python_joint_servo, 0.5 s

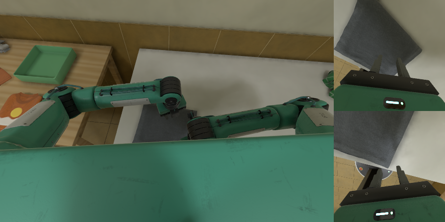R joints 45 38 -95 139 42 -99 81, 262 -124 893, 3 -6 -100, 32 -94 6, 42. L joints 54 16 -84 111 54 -94 108, 404 -42 912, 3 -5 -100, 29 -95 6, 42. Torso joints 753. Base. Head -3 63. Camera 118 -4 1524, 45 -2 -89, -5 -100 0
right.servo_j([0.791, 0.656, -1.650, 2.418, 0.724, -1.731, 1.411])
right.gripper.move(0.042)
left.servo_j([0.937, 0.272, -1.470, 1.937, 0.934, -1.649, 1.885])
left.gripper.move(0.042)
torso.move(0.753)
base.move(0.000, 0.000, 0.000)
head.move(-0.052, 1.100)

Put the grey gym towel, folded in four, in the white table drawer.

right.servo_j([0.711, 0.694, -1.550, 2.408, 0.725, -1.711, 1.657])
left.servo_j([1.023, 0.069, -1.518, 1.653, 1.009, -1.602, 1.545])
head.move(-0.050, 1.098)
